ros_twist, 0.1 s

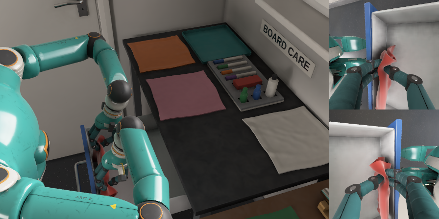R 318 -82 782, -39 0 -92, -92 -1 39, 1, tips 0 -8 143, 12 9 145, -12 10 145. L 322 84 782, -39 0 -92, 92 0 -39, 0, tips 0 7 143, 12 -9 145, -12 -9 145. Base. Camera 323 -682 1622, 21 70 -68, 95 -30 -1

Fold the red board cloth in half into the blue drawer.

right_twist: {linear: {x: 0.041, y: -0.003, z: -0.012}, angular: {x: 0.00, y: 0.00, z: 0.00}}
right_gripper: {position: 0.000}
right_thumb: {thumb_x: 0.000, thumb_y: 0.000, thumb_z: 0.000}
right_index: {index_x: 0.000, index_y: 0.000, index_z: 0.000}
right_middle: {middle_x: 0.000, middle_y: 0.000, middle_z: 0.000}
left_twist: {linear: {x: 0.045, y: 0.006, z: -0.013}, angular: {x: 0.00, y: 0.00, z: 0.00}}
left_gripper: {position: 0.000}
left_thumb: {thumb_x: 0.000, thumb_y: 0.000, thumb_z: 0.000}
left_index: {index_x: 0.000, index_y: 0.000, index_z: 0.000}
left_middle: {middle_x: 0.000, middle_y: 0.000, middle_z: 0.000}
cmd_vel: {linear: {x: 0.000, y: 0.000}, angular: {z: 0.00}}
